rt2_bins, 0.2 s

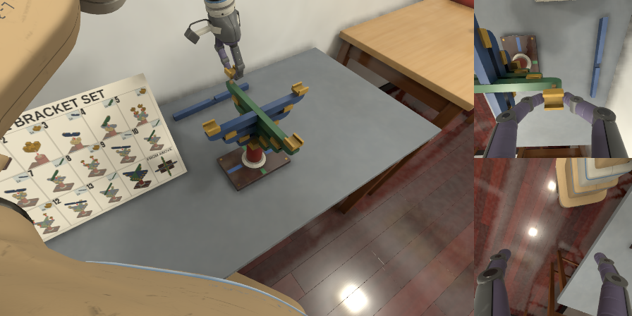R 339 -365 318, 0 0 -100, 21 98 0, 126, tips 0 -74 146, 0 74 147. L 563 241 258, 12 -9 -99, 58 82 0, 25, tips 0 22 145, 0 -19 146. Base. Head 23 54. Camera 89 26 606, 53 23 -82, 39 -92 0

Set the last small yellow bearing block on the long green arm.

0 128 128 128 128 128 128 0 128 128 128 128 128 128 128 128 125 128 128 128 235 128 128 128 128 128 128 128 128 128 128 128
